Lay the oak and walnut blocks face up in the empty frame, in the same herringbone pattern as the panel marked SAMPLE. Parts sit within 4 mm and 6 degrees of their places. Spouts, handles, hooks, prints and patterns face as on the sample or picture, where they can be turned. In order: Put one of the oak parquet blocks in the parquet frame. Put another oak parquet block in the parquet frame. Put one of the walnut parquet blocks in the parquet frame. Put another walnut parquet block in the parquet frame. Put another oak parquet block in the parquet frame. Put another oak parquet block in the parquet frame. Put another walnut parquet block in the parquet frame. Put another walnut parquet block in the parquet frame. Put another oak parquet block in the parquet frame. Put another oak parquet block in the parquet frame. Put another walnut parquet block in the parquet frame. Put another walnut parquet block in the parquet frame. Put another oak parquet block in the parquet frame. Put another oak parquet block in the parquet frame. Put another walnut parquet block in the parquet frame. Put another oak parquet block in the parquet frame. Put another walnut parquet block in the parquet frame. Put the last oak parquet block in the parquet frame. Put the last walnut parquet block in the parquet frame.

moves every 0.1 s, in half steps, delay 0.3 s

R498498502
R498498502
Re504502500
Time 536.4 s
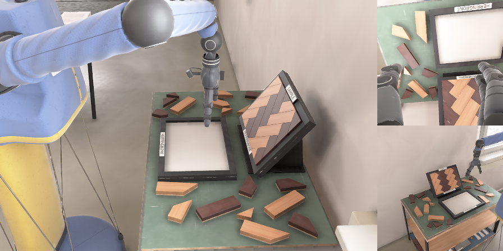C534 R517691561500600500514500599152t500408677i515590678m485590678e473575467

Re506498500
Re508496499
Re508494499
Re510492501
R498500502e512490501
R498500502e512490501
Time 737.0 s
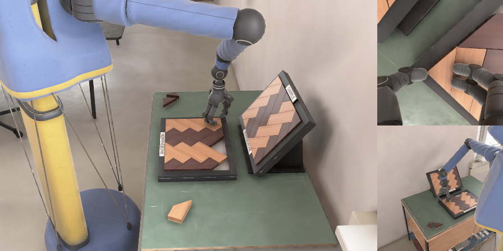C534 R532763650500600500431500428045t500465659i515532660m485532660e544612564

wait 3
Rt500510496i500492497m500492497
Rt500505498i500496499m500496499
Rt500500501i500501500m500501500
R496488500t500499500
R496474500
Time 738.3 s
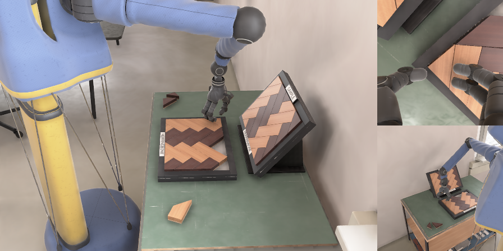C534 R530756652500600501435500424047t500464659i515534660m485534660e545609563

R408502584500438498500e517508613
R406504582500432500500e512510617
R408502580500428500500e506512618
R408504578500428500500e500514620
R410504580500428502500e494510623
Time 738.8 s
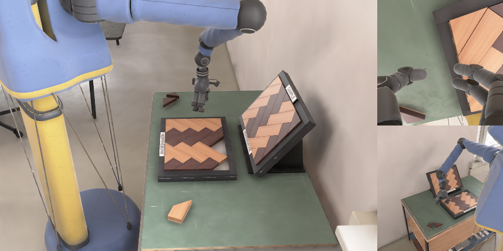C534 R509754671501600500479500402047t500464659i515534660m485534660e549609590

R410504582500430502500e488508625
R408504582500430500500
R410504578500436500500
R412504577502444500500
R423502566502456500500e470508599
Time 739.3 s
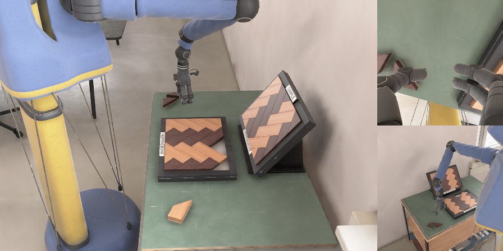C534 R486756693500600500544500410047t500464659i515534660m485534660e547612626

R436502555500468500500
R455500540500480500500
R470500525500488502500
R483498511
hold
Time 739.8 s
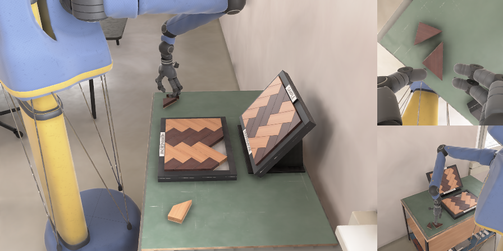C534 R468757709501600500574499432047t500464659i515534660m485534660e539614652

hold
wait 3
R498500502
hold
hold
hold
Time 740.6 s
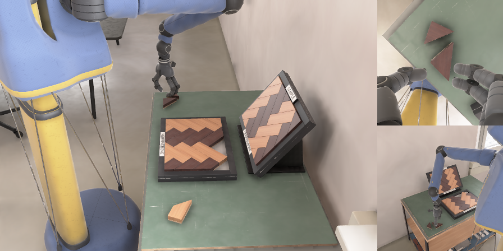C534 R466757711500600500575500434047t500464659i515534660m485534660e538615654

R500512502
R502528504
R502536504
R500534504
R498528502
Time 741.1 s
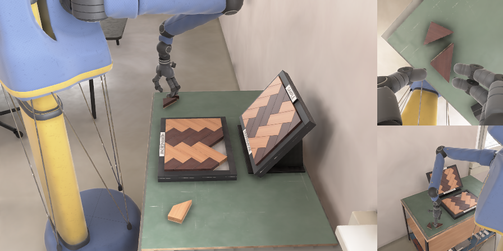C534 R467762711500600500575500434047t500464659i515534660m485534660e538617654

R496520500
R496512500502500498500
R498510500
hold
hold
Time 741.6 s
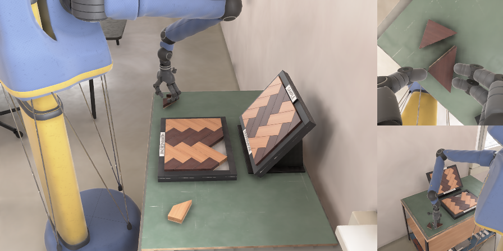C534 R467768711500600500575500434047t500464659i515534660m485534660e537622654

Rt500504500i500496500m500496500
Rm500495500
Rt500504500i500495500m500495500
Rt500501499i500498499m500498499
Rt500502499
hold
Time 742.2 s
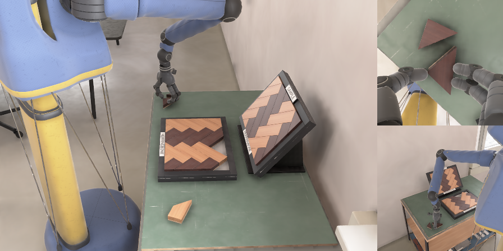C534 R467768711500600500575500434045t500465659i515532660m485533660e537623654

Rt500504498i500498499m500498499
Ri500497499m500497499
hold
R498496500t500505498i500496499m500496499
R498486500
R498468500t500506498i500495499m500495499
R496444500500504500500e510456495
R500426496500508500500t500507497i500494498m500494498
R510430477498516500500
R520446452498526500500
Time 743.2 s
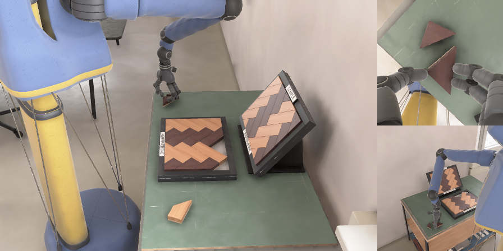C534 R467760711500600501574501433045t500465659i515532660m485533660e537618654

R534470421498538500500t500509496i500493497m500493497
R544486400500548500500
R549498388500556500500e535500363
R549500388500562500500e525500362
R546502394498564500500t500511496i500491497m500492497e521502360
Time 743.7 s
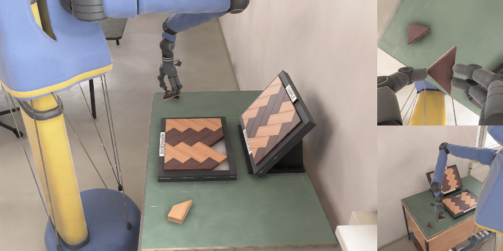C534 R474751696500600500553500415045t500465659i515532660m485533660e545611635

R546502394498566500500e510504357
R546502396498570500500e506502349
R546502398500572500500e496500348
R544502398498572500500e488498354
R544500400498572498500e482498353
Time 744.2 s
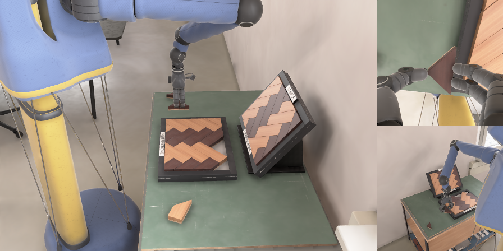C534 R487752667500600501496501400045t500465659i515532660m485533660e549611597

R544500402498572498500e474496354
R544502400500574500500e462492353
R544502402500574500500
R542500400498574500500
R542500400498572500500
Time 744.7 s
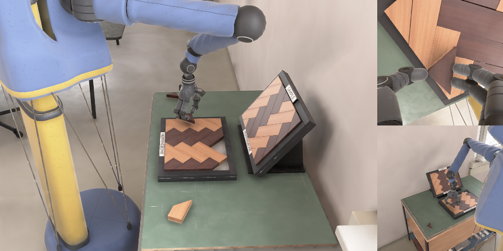C534 R499753640500600500434500425045t500465659i515532660m485533660e543610559

R544502400500572498500
R546502400500572498500e430490375
R544500400500570500500e420500382
R542500404498564500500e423504392
R541502406498558500500
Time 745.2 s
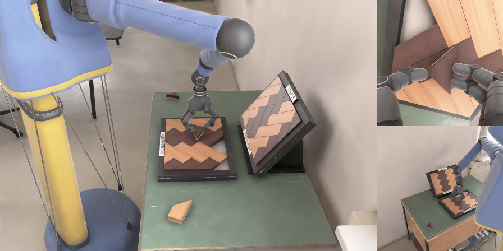C534 R512754613500600501401500484045t500465659i515532660m485533660e527608523

R543500406500556498500
R546500398500558498500
R548500394500556498500
R544500396498548500500
R539500409498538500500
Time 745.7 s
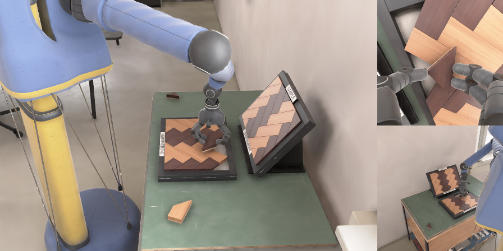C534 R524755587500600500408500539045t500465659i515532660m485533660e507608498

R532498429500528498500
R522498450500520498500t500512495m500491497
R514498469498512498500
R507498483
R502496494500502500500
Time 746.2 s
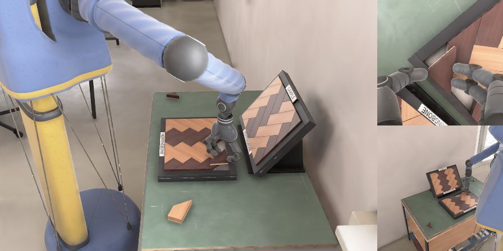C534 R534755564500600500426500568045t500465659i515532660m485533660e493606487

hold
hold
hold
hold
R496498502
